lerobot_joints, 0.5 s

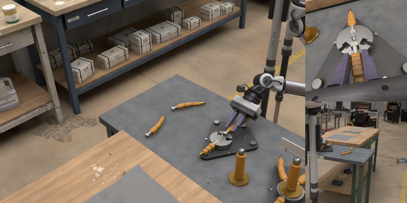R joints -58 63 86 119 150 63 -46, 842 -62 915, 81 -21 -55, -24 -97 1, 22. Torso joints 634. Base. Camera 1933 375 1875, -66 -48 -58, -56 83 -6
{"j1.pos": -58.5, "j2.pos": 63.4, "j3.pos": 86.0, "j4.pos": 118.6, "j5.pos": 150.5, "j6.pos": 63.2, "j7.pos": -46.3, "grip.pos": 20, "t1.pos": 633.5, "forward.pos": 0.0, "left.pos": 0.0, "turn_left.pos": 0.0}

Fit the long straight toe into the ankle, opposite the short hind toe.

{"j1.pos": -58.9, "j2.pos": 62.7, "j3.pos": 86.7, "j4.pos": 118.3, "j5.pos": 151.2, "j6.pos": 62.6, "j7.pos": -46.2, "grip.pos": 0, "t1.pos": 633.6, "forward.pos": 0.0, "left.pos": 0.3, "turn_left.pos": 0.0}
